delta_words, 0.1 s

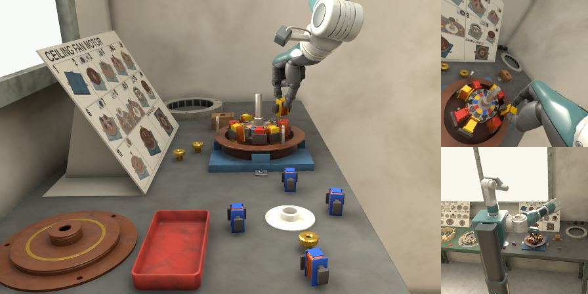R 130 215 883, -8 98 17, -45 -19 87, 5, tips 15 32 124, 16 59 126, 6 45 63, -10 42 56, -22 42 51. Base. Camera 332, -1 34 94, 100 4 0

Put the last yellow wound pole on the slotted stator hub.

R down 11 away 1 tipaway 0 close 5t504530487i505470485m500500500r500500500l500500500 B500500500
